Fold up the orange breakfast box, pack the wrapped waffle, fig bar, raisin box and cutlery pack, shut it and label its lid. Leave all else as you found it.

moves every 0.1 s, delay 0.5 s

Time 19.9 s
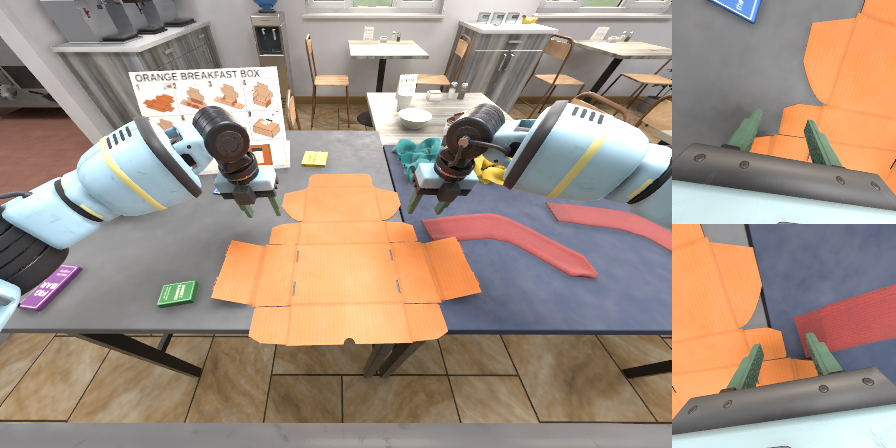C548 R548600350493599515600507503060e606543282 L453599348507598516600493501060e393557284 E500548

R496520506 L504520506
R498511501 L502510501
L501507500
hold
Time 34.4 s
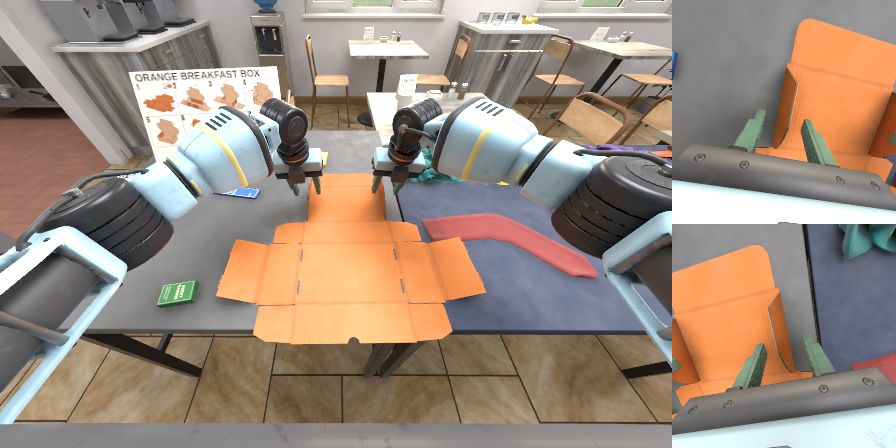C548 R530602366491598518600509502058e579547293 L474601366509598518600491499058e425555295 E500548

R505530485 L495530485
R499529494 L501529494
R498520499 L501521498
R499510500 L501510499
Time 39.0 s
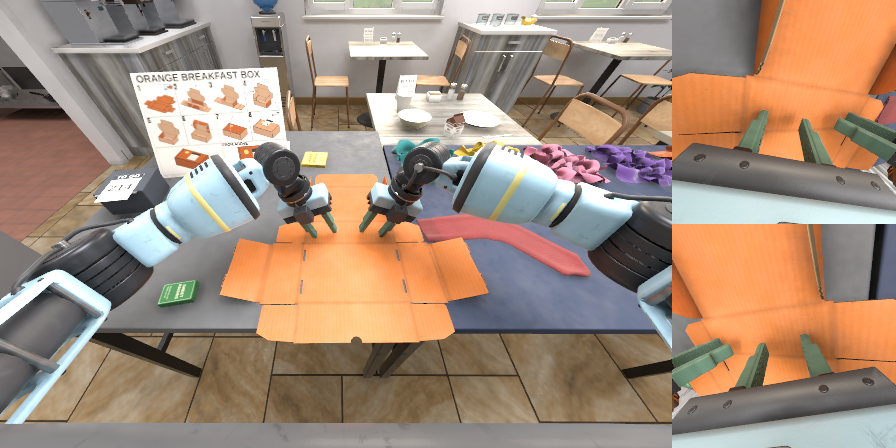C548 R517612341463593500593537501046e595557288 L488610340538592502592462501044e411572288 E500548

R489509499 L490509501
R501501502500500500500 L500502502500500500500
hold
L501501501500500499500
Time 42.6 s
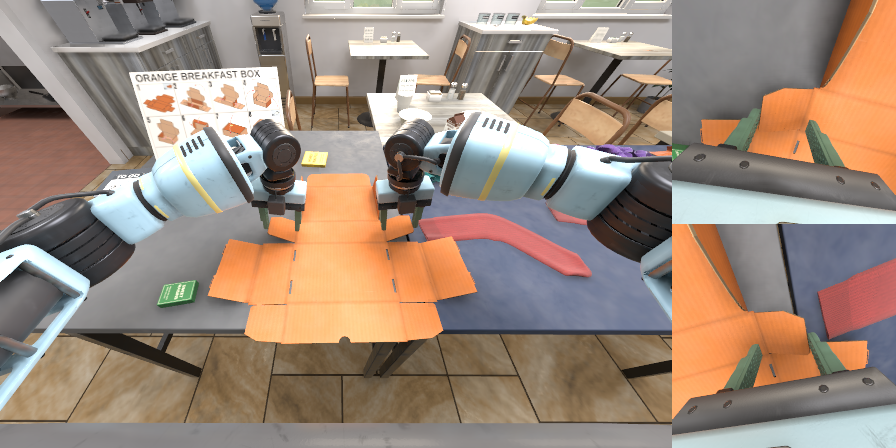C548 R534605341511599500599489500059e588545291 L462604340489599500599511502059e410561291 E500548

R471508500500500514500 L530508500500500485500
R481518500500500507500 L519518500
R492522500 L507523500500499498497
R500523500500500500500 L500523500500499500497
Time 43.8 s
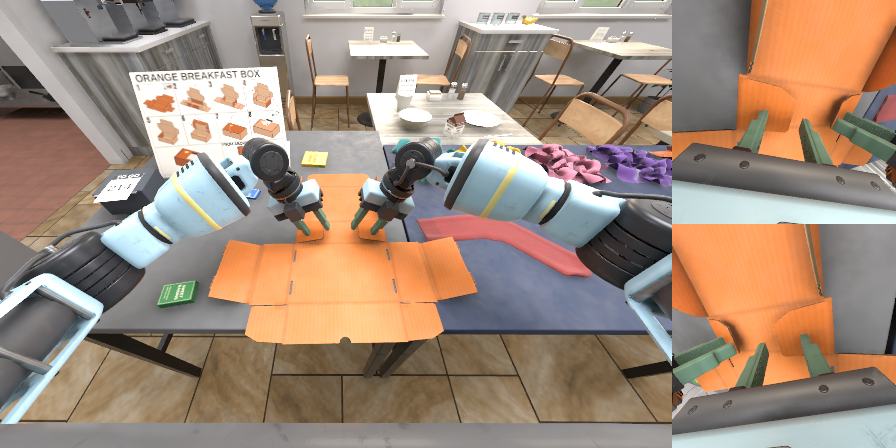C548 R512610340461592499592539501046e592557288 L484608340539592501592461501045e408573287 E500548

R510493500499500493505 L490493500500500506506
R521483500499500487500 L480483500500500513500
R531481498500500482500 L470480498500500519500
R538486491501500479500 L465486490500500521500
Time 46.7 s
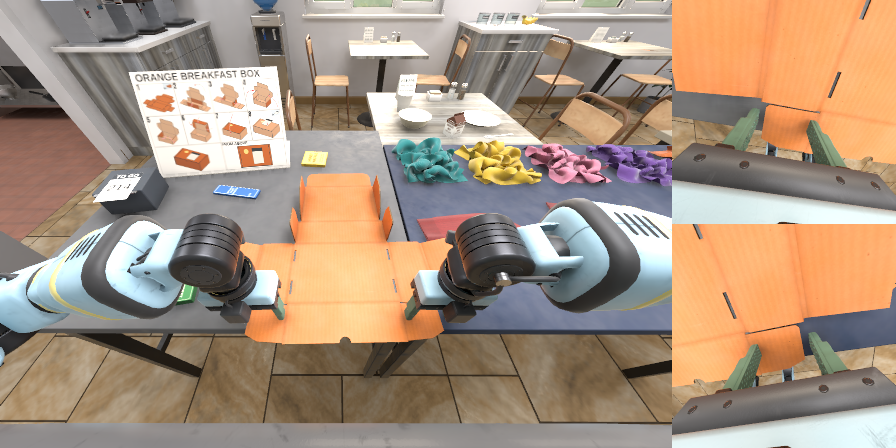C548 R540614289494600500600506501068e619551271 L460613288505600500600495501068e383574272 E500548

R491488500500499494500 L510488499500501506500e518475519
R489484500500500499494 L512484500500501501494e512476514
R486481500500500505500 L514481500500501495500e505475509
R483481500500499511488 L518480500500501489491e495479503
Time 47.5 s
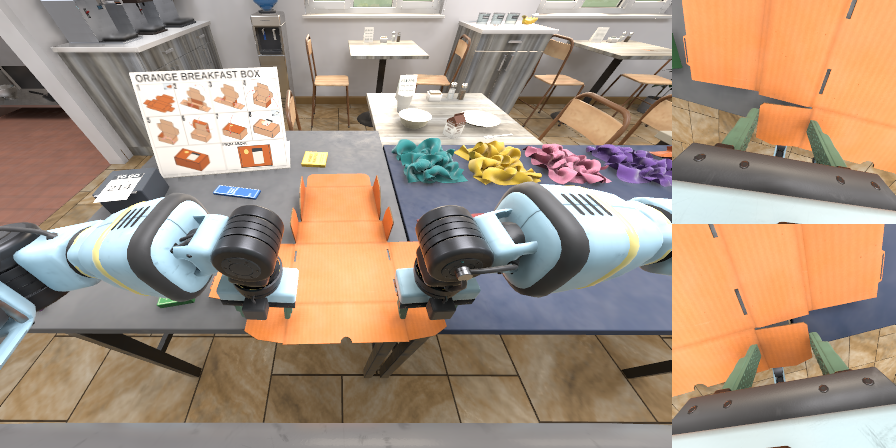C548 R537609289514599500599486500069e607547281 L463608288486599500599514501065e394563284 E500548

R463508501499500524500 L537507500499501476500
R469517501499500517500 L532517500499500484500
R482525501 L520525499498500492500
R492523500e499512499 L509523500
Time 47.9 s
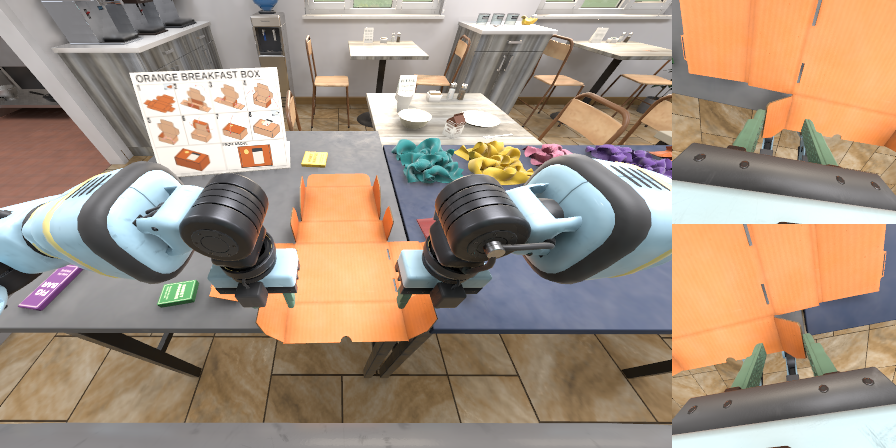C548 R530598289493600500600507501050e611545279 L470597289507600501600493501050e390555284 E500548

R499521499 L500521499500500499500
R502519499501500499500 L497520499500500501500
R503516500 L497516500500500502500
R501512500500500498500 L498512501
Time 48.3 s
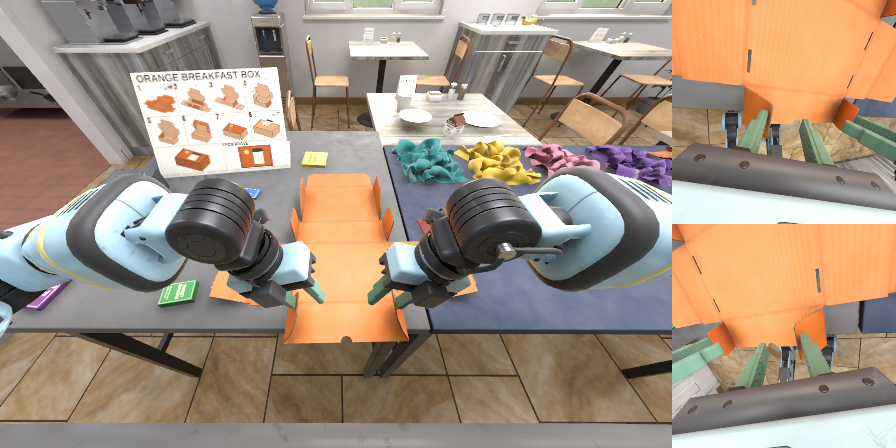C548 R515599289462593499593538500046e613552276 L484598288537593501593463500046e389564281 E500548

R501507501 L499507500500500501500
hold
L500503500
hold
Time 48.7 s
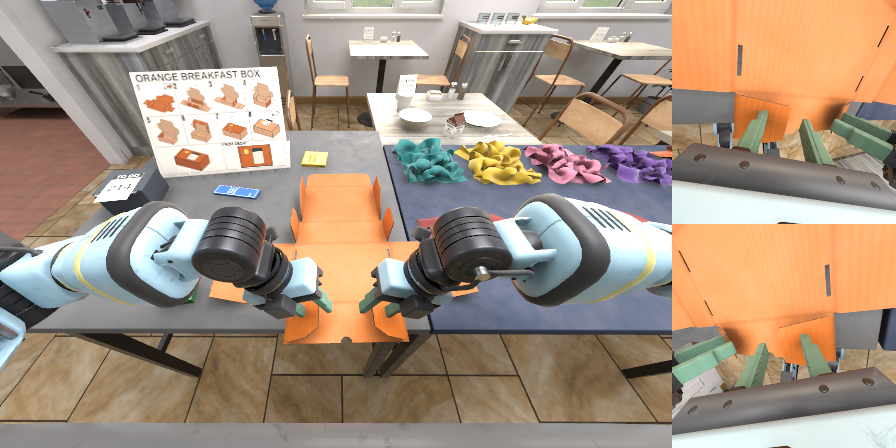C548 R514607289460592499592540501046e612557276 L486606288540592500592460501046e389569279 E500548

hold
R506494501500500496505 L493494500500500505505
R514485501500500491500 L486485499500500510485e504480510
R521483500500500487500 L479485498502499514500
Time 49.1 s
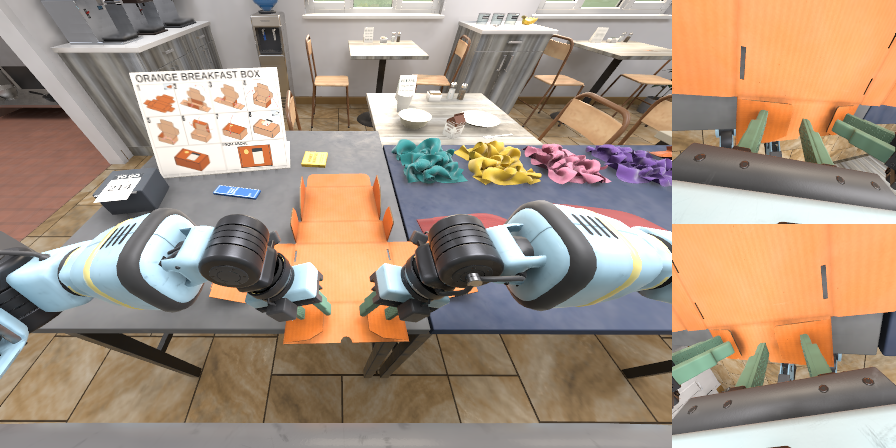C548 R514610289462593499593538501045e612558276 L486610289538592500592462500045e389570278 E500548

R526486499500500485500 L475491496504499517500
R526490498500500483500 L475501491508499520500
R522494497500500484500e492483507 L479507489511499520470
R512497498500500489500 L488506492509499513500
hold
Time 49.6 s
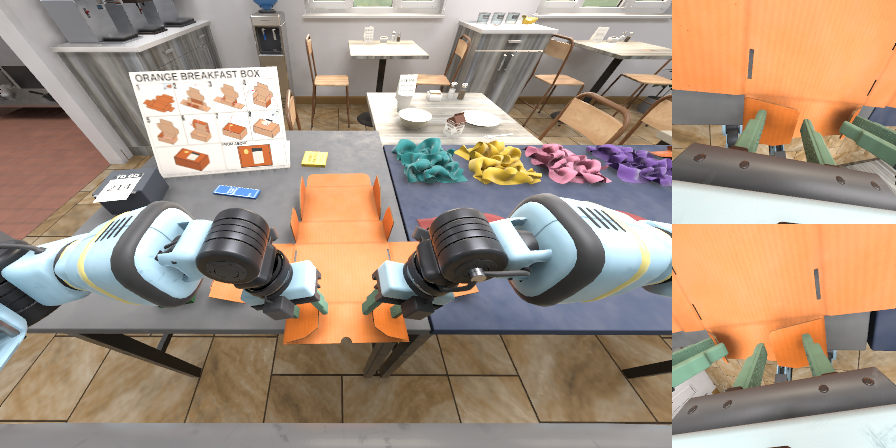C548 R517607289468595499595532501050e611555277 L483607288531595500595469500042e390566280 E500548

R501500500
hold
hold
hold
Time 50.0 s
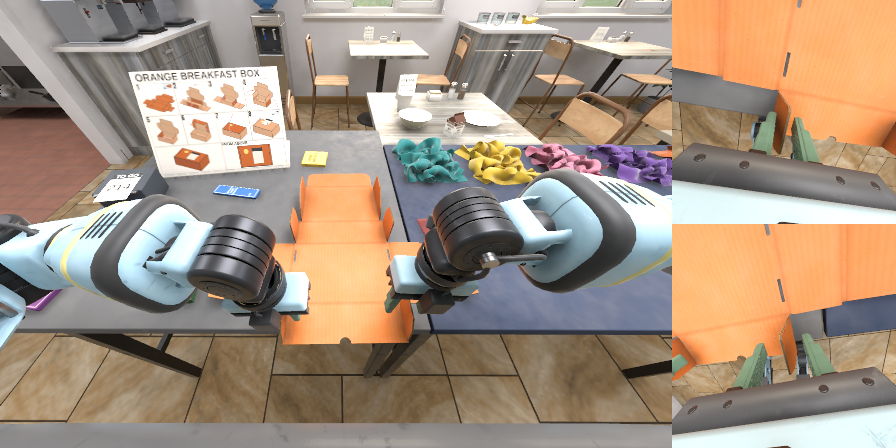C548 R527603288490600499600510501050e610548279 L473606285505599511600495501016e394560284 E500548

R500478503501502498486 L499497503489500501500
R499459505502506496500 L499494507478500501500
R492465504503519498500 L499493509474500500500
R486484501503531502500e488487507 L499494508474500500500
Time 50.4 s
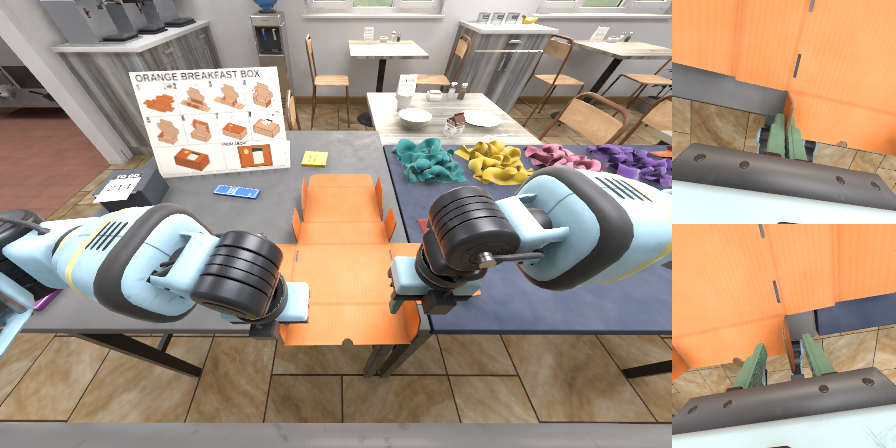C548 R528602288494600499600506501050e609547280 L472607284500599515600499501002e395560285 E500548

R483495499504538505500e488493507 L500495508474500500500
R483498499506541506500e488495507 L500496509473500500500e512504505
R482499499506541506500e485496509 L500497509473500500500e515497507
R482498500506542506500e482496510 L499498510473500500500e517490509
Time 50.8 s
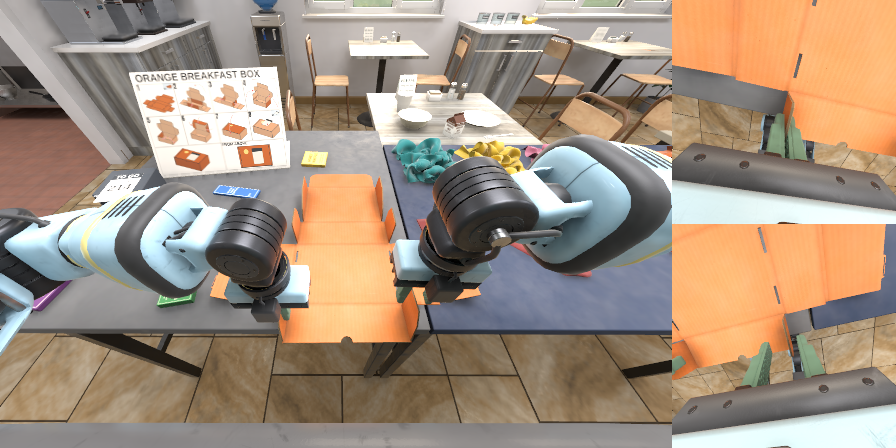C548 R528592289497600502600503493036e607542281 L471605286500600494600500501002e395559285 E500548

R483499499505541506500e479497511 L499500510474500501500e520491510
R484499499505541506500e477496511 L500500510475500501500e524493510
R484499499506541506500 L500500510475500501500e527496509
R485501498507539506500 L500500510476500500500e529503508
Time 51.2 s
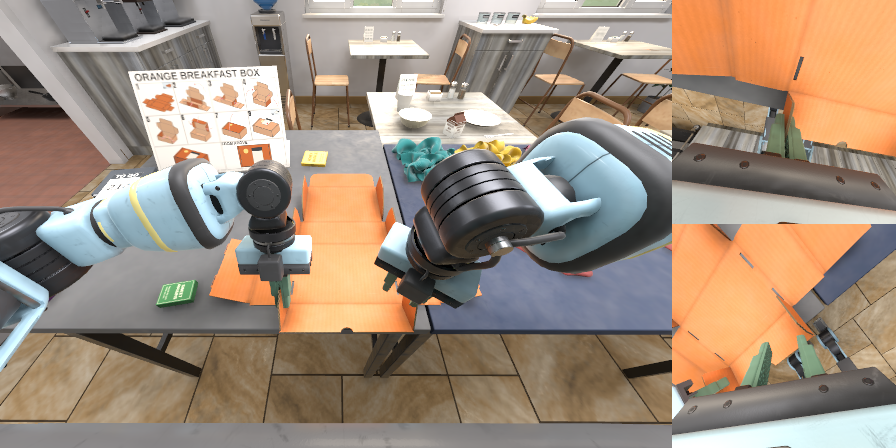C548 R521589289494599512580512442036e602538284 L471602290501591458600500501002e399561287 E500548

R491510497509525504500 L500501506485500500500e519506504
R497519497511509502500 L500501502494500500500
R500522499510501501500
R500523502506500501500
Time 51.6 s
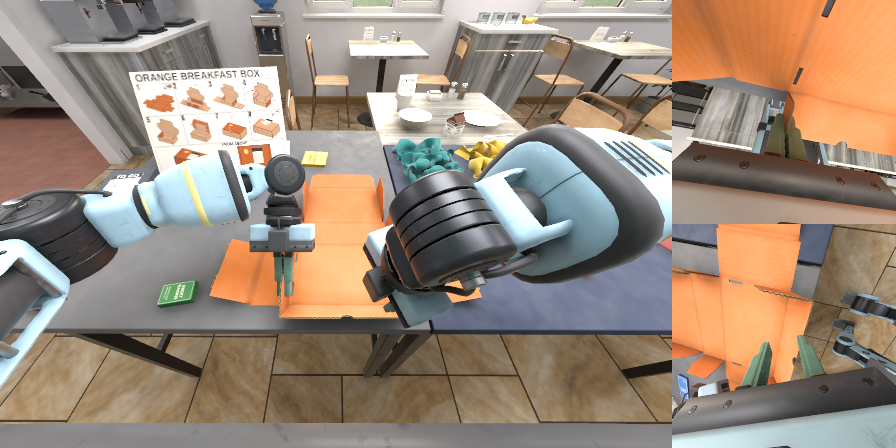C548 R513588288497597523531523408036e593536288 L471601294501568427600500501002e407557291 E500548

R500524507503500500500
R500523509501500500464
R500514506
R500505502
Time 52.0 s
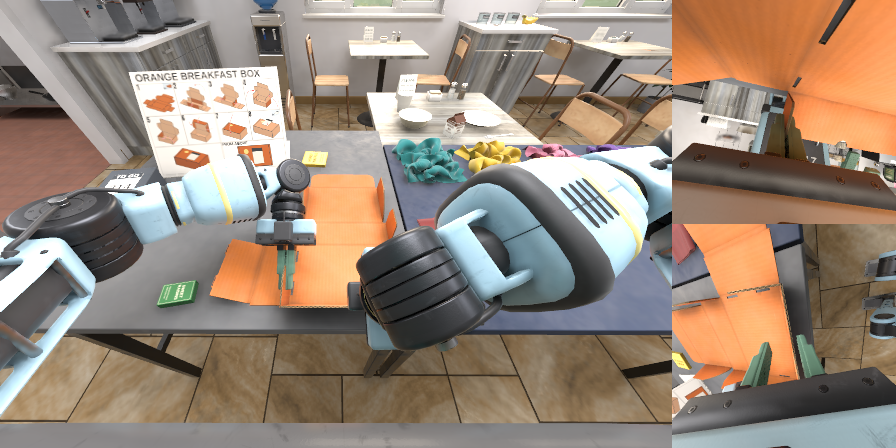C548 R510594287500593537502537407036e584537292 L471601297501554416600500501002e415558293 E500548

hold
hold
hold
hold
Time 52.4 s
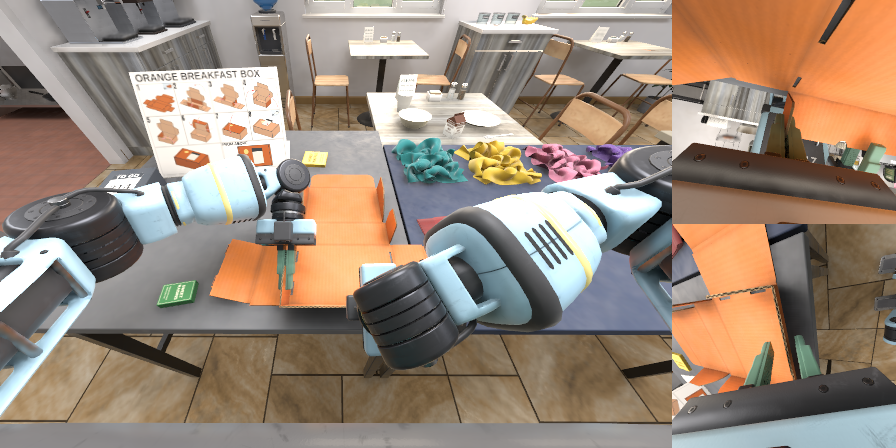C548 R510603290500591541501541409024e583543293 L471601297501554416600500501002e415558293 E500548

hold
L500500499500500500532
hold
L500500500
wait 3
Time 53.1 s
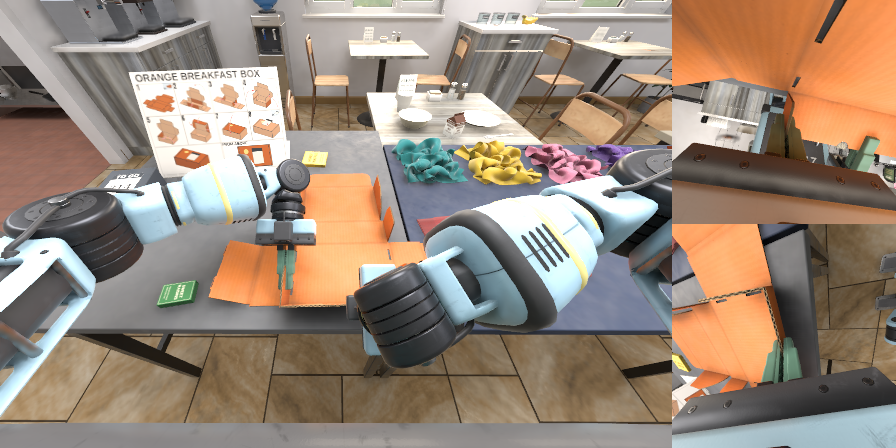C548 R510604290500591541501541409003e583544292 L471601297501554416600500501002e415558293 E500548

L500499514506500500500e504486503
L500497541519500500500e512470507
R500500502495500499500 L500495559528500500492e513467506
R500499504488500499500 L499497562528500501500e515475504
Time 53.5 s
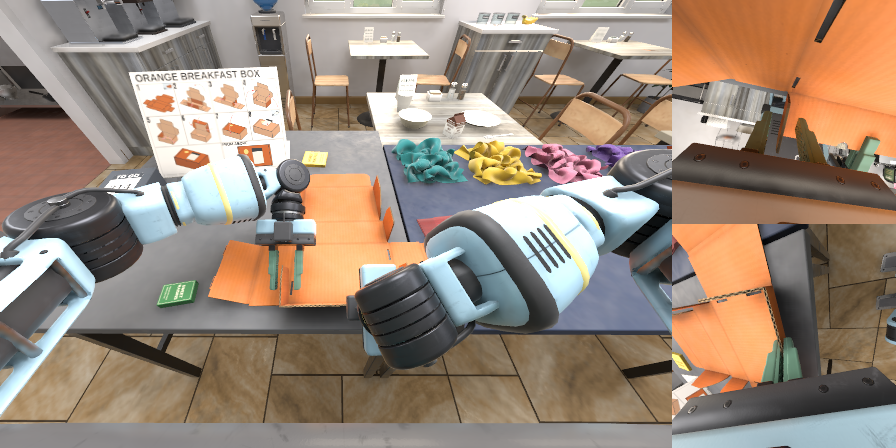C548 R510604290499591542501542409003e584544292 L471601297501554416600500501034e415558293 E500548

R500499507483500499500 L499502559524500501500e519484503
R500499508481500499500 L500506555520500500500
R500499508480500499500 L500511550516500500500
R500500507480500499500 L499514547514500500500
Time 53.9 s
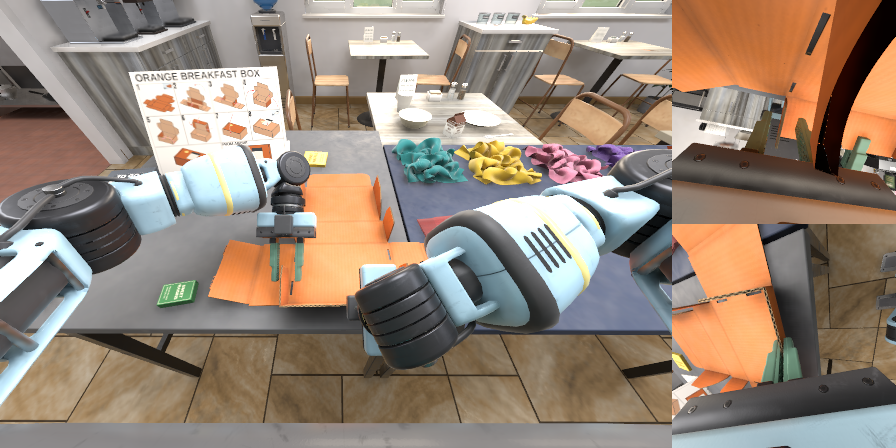C548 R510604290499591542501542409003e584544292 L471601301501559419600500501034e417552294 E500548

R500500506485500499500 L499512535510500501474
L499507517
hold
hold
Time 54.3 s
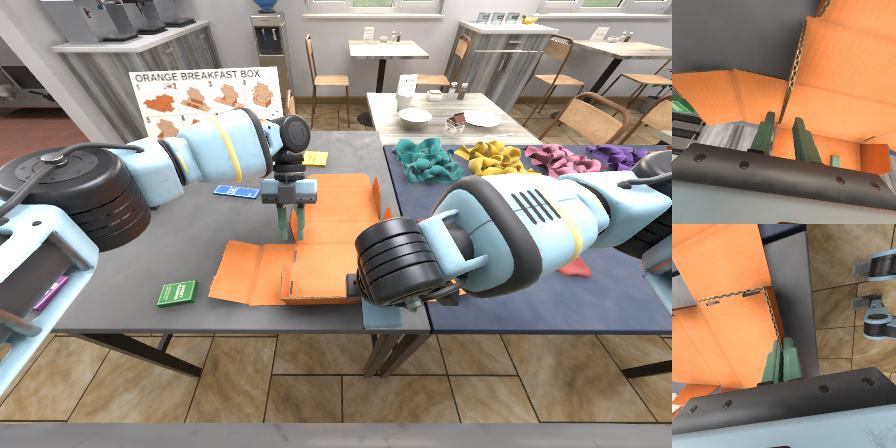C548 R510603293499598521502521402003e587544291 L471600329501586449600500501026e425545296 E500548

hold
hold
hold
hold
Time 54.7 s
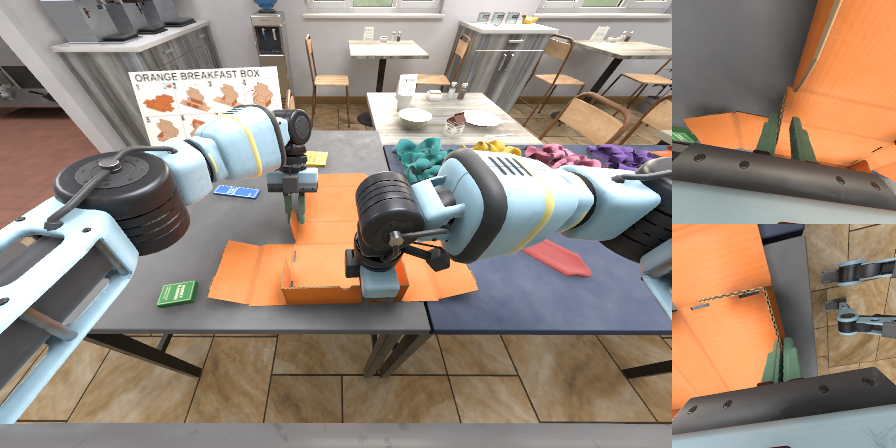C548 R510603295499600500502500400003e588545291 L470604343500592462600501501011e436547296 E500548

L502499498506501499500
L502497497512501499500
L501496495515501499500e459481498
L500496494517501499500e461481496
L500496493519501500500
L501496492520501500500
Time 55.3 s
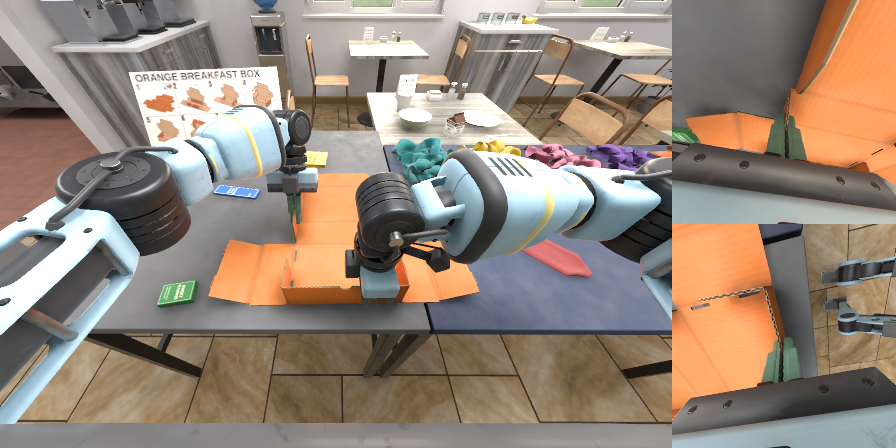C548 R510603295499600500501500400003e588546291 L470604344500593462600501502002e437547296 E500548

L501496492520501500500
L501496491520501500500
L500497491520501500500
L500498491520501500500
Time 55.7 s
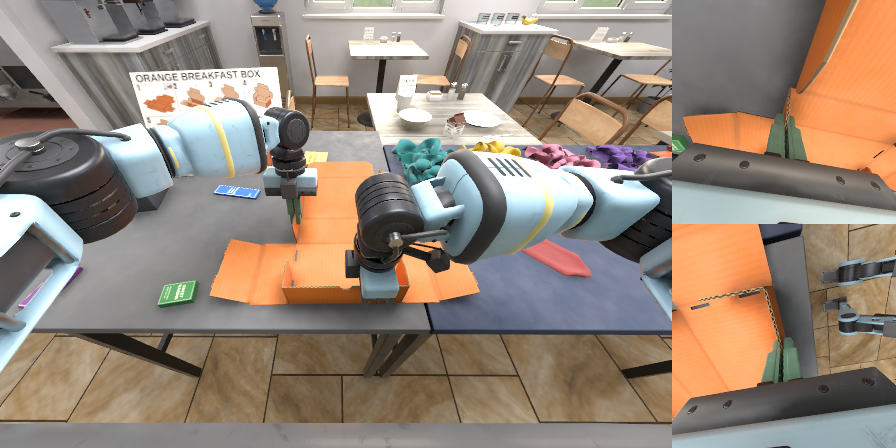C548 R510603295500600501501501400003e588546291 L470603342500598482600501502002e420540295 E500548

L501498490520501500500e486489493
L501499490520501500500
L501499490520501501500
L501500490520501501500
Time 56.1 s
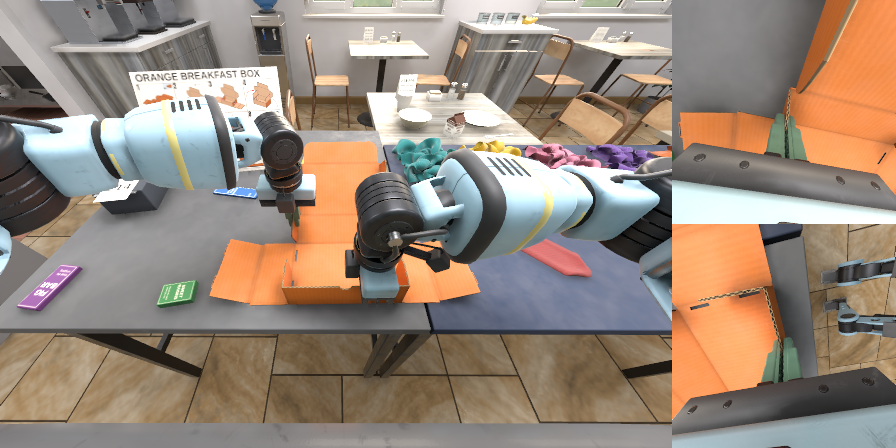C548 R510603295500600500501500400003e588546291 L470600338499599512600501502002e407534291 E500548

L501501490520501500500
L501501490520501500500
L501501491517501500500e505506503
Re500496500 L501501495510501500500
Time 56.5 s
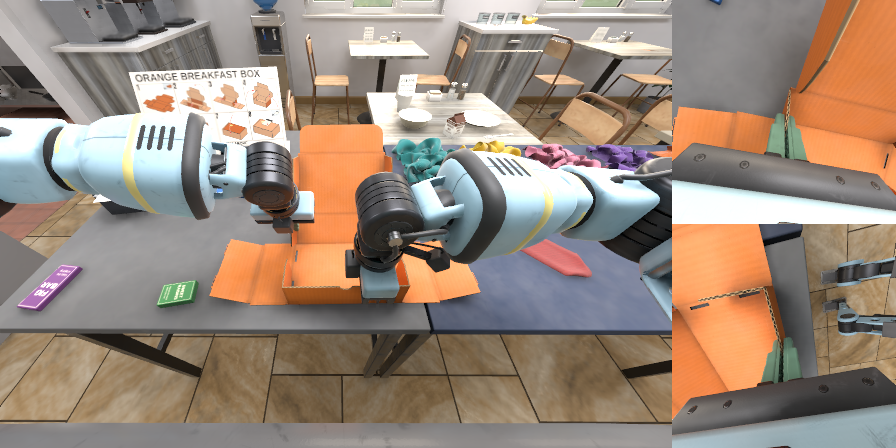C548 R510603295500600500501500400003e588546291 L470599335499593537600500503002e401530288 E500548

hold
hold
L501502500500501501500
L501500499501501501508
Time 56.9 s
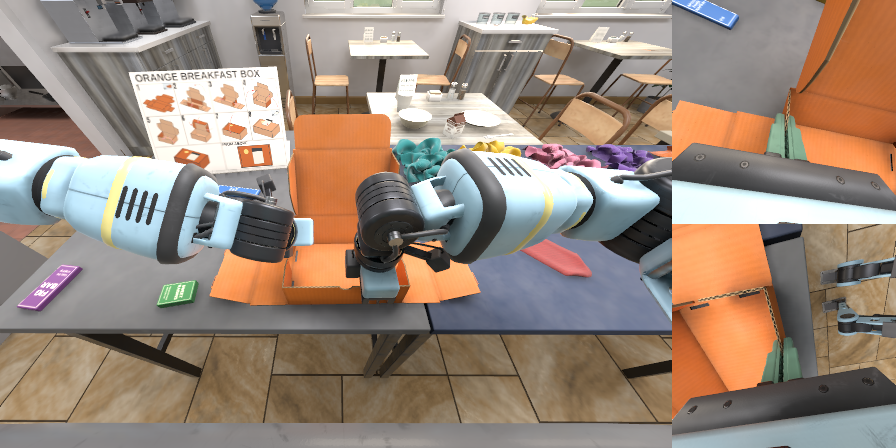C548 R510603295500600500501500400003e588546291 L470600330498575566600500503002e400532288 E500548

L501503495
L502505491
L502508489
L502510489
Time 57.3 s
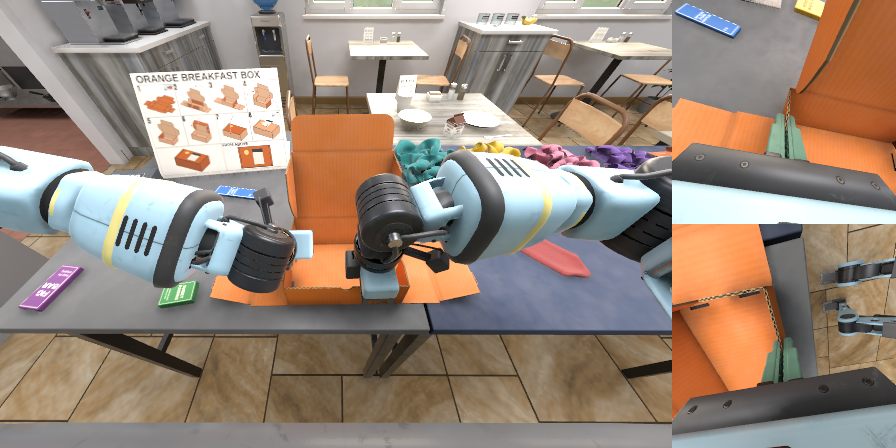C548 R510604295500600500501500400003e588545291 L470601329499569573600500502002e401533289 E500548

L502511490498501500508
L502512493
L501512496
L501511499
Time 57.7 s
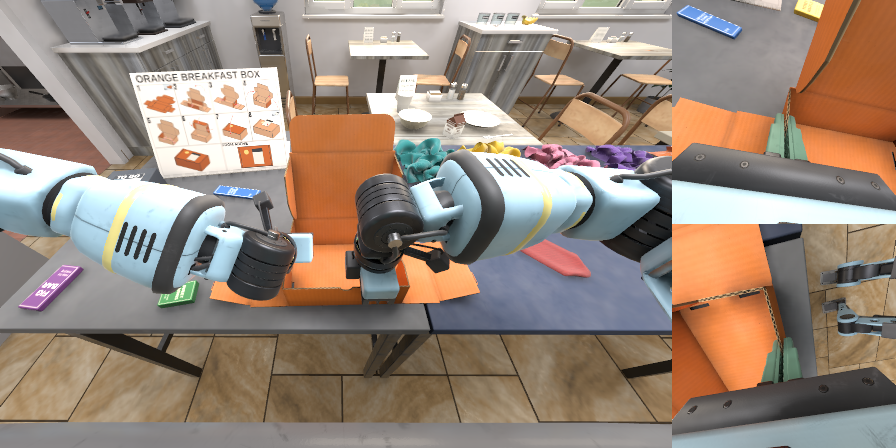C548 R510603295500600500502500400003e588545291 L470601328498567574600500502003e402533289 E500548

L501509500
hold
hold
R499499501500499500540 L500504501499501501490
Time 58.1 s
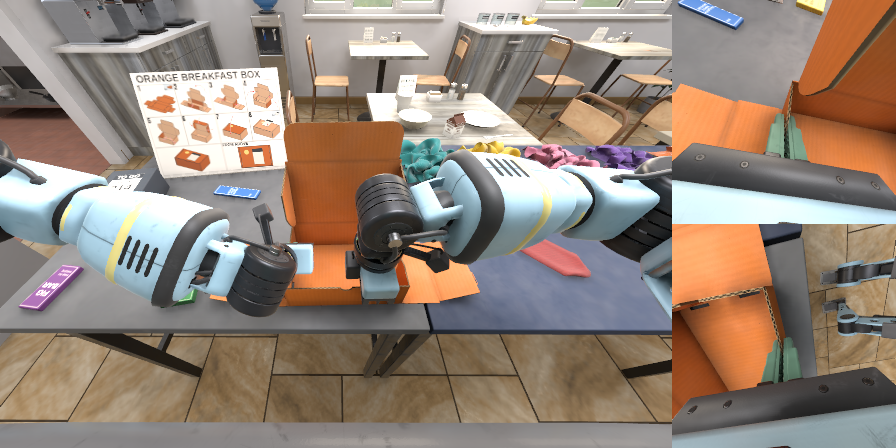C548 R510603295500600500502500400003e588545291 L470604324498567574600500503003e402536290 E500548

R499499501500499500540
R499499501500499500540
R500500500500500500528 L500504501499500500500
hold
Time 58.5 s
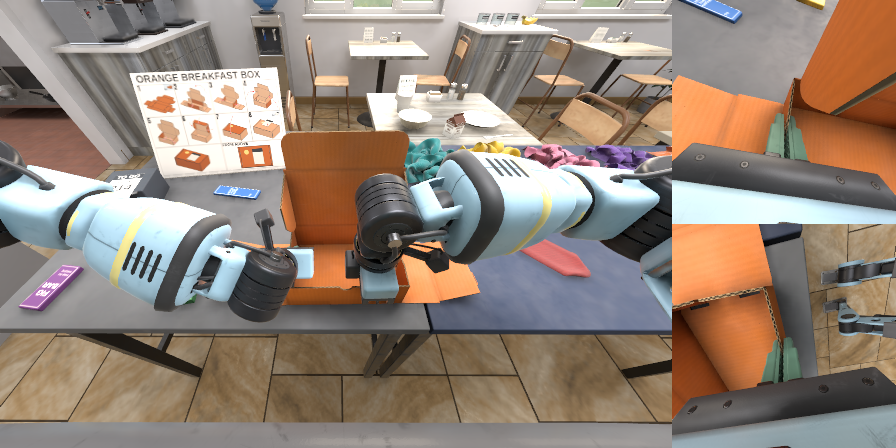C548 R510603295500600500501500400003e588545291 L471606323498568574600500502003e402538290 E500548

hold
R500494501
R500471503
R500447506500500500520
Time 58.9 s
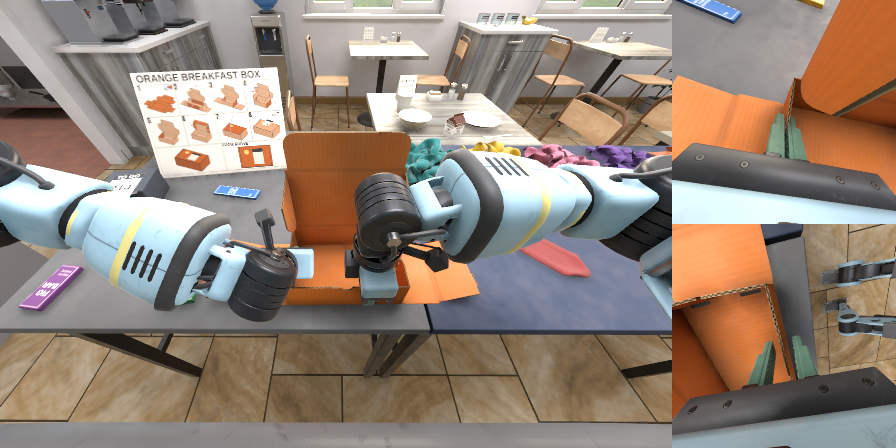C548 R510603295500600500502500400033e588545291 L471606323499568573600500502002e402537290 E500548

R500436510501500500500
R500437514503500500500
R500438518504500500500e495465496
R500439521504500500500e493465495
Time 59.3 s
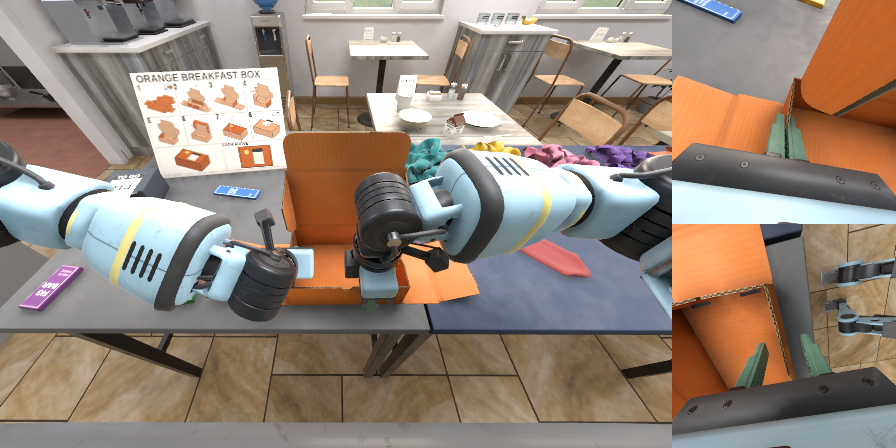C548 R510602295500600500501500400046e588545291 L471606323498568573600500502002e402537290 E500548

R500438523505500500500e491460492
R499439523505500499500e490457489
R499438522505500499500e488460488
R500443525505500500500e485469491
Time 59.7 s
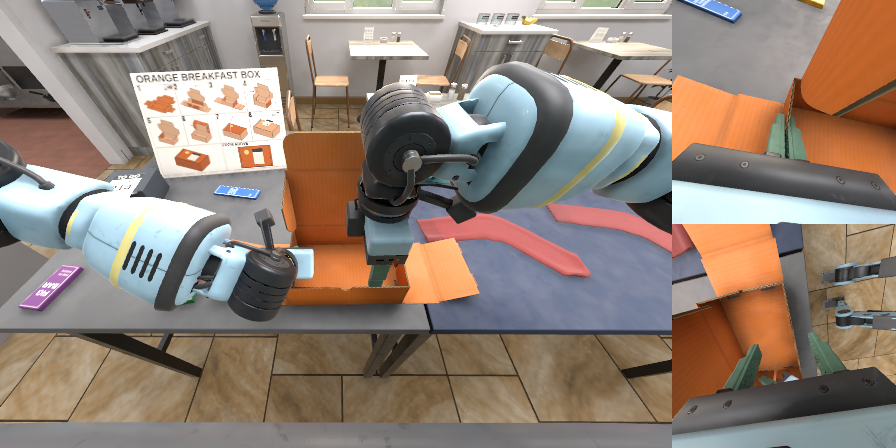C548 R510577299500600503502503400066e587532291 L471606323498568573600500502002e402537290 E500548

R500463535501500500500e481482497
R500483546498500500500e478488500
R499495551496500500500e473495503
R499502549496500500500
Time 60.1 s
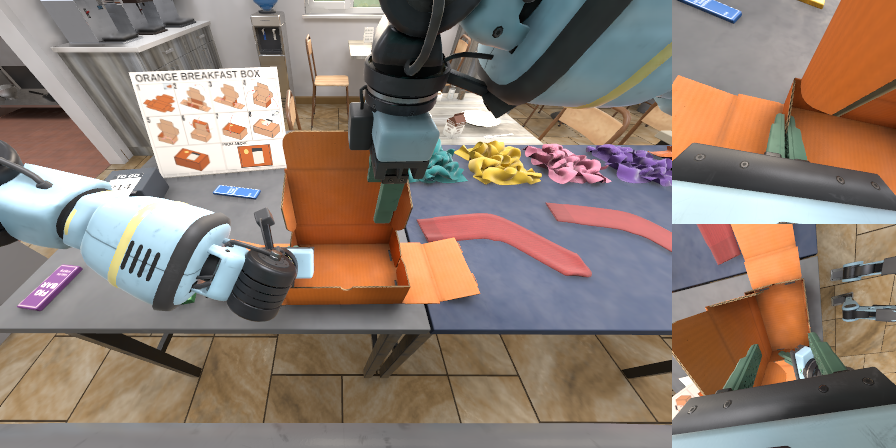C548 R510550308500600509502509400066e584514287 L471605323498568573600500502002e402537290 E500548

R500521530495500500500
R501538511494500499470
R501543499495500499500 L500504502
R500537495498500500460
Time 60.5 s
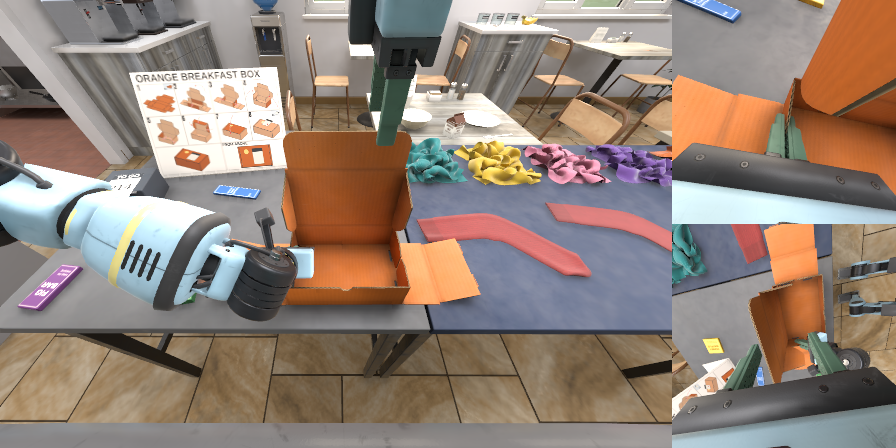C548 R509533322500599511502511401066e576505285 L471606323499568573600500502002e402537290 E500548

R500522496500500501460
R500508499500500500468
R500501501
hold
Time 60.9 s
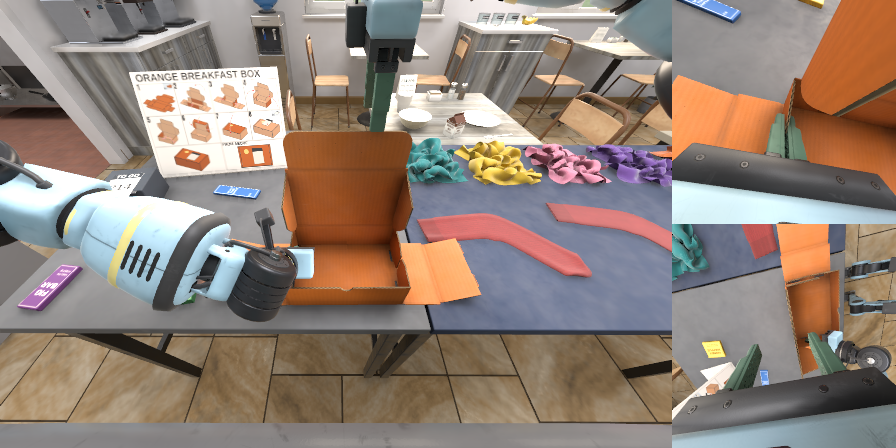C548 R509540334500600502502502400061e568509288 L471605323499568573600500501002e402537290 E500548

hold
hold
hold
hold
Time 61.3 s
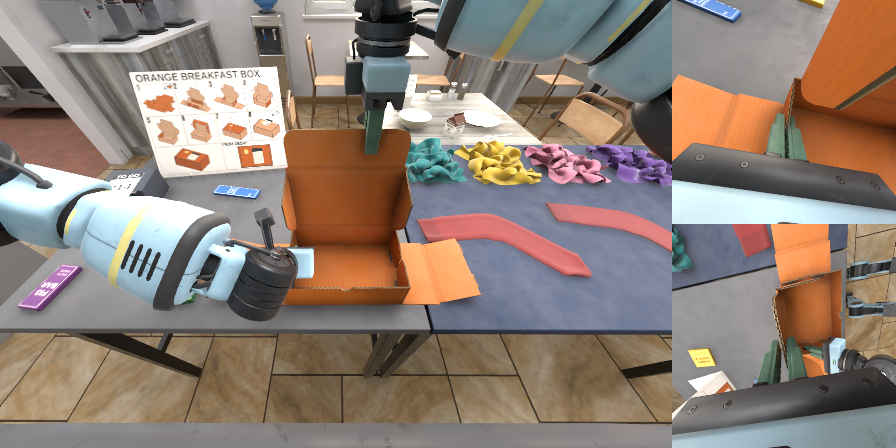C548 R509550333500600501502501400004e571514290 L471605323499568573600500502002e402537290 E500548

R500505521504500500500
R500509541509500500500
R499517549512500500500
R500525548513500500500
R500532543513500500500
R500537538511501500500
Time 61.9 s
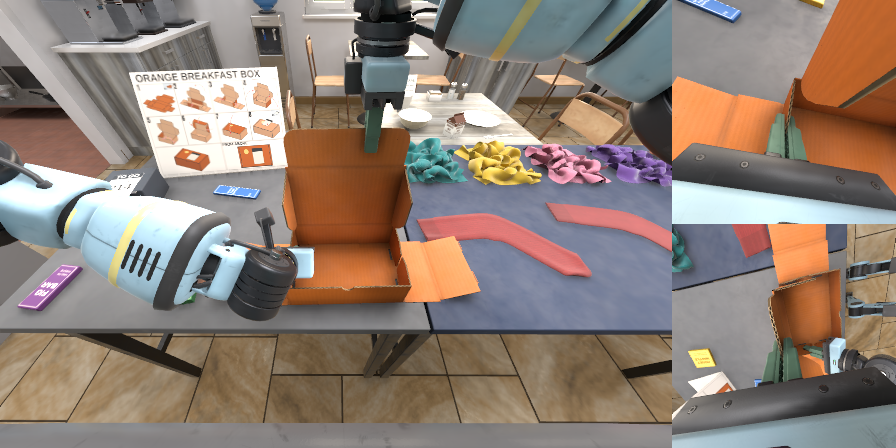C548 R509550333500600500502500400002e571514290 L471605323499568573600500502002e402537290 E500548

R501541531508501500500
R501544526506500500500
R501547520
R501548515
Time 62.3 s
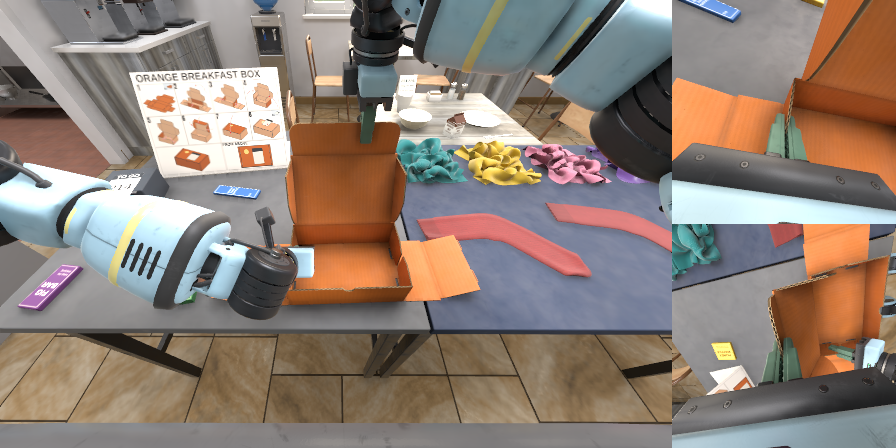C548 R509555350500599514502514401002e565518292 L471605323499568573600500502002e402537290 E500548

R501550509
R501546504
R501529501501500500500
R501512501
